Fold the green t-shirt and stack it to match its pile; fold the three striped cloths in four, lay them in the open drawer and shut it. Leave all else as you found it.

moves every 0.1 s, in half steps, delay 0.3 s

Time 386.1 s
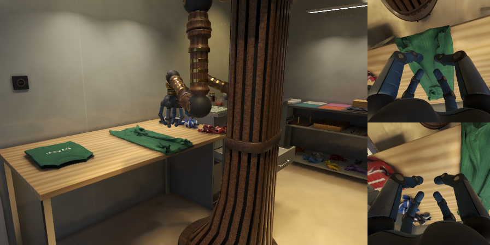C514 R520593696495599509404493527046t500467679i533500679m500532678r468500679e605548630 L480593634495599509473508404045t500532679i533500679m500467679r467500679e514550532

B501509487
hold
hold
hold
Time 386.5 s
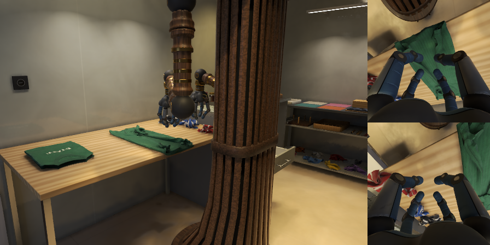C514 R526593690496599510408493539046t500467679i533500679m500532678r468500679e602548613 L479593634497599510460508409045t500532679i533500679m500467679r467500679e498550529

hold
hold
hold
hold
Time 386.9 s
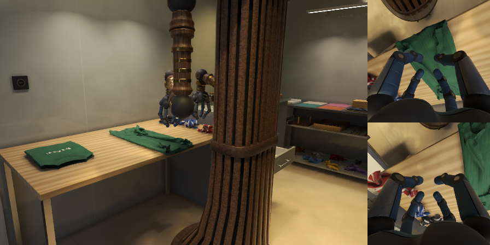C514 R527593691496599510409493541046t500467679i533500679m500532678r468500679e602548613 L479593635496599510459507409045t500532679i533500679m500467679r467500679e498550529

hold
hold
R489514480498494499500 L494514488498494499500
R476528458497486498500 L487528476497486498500
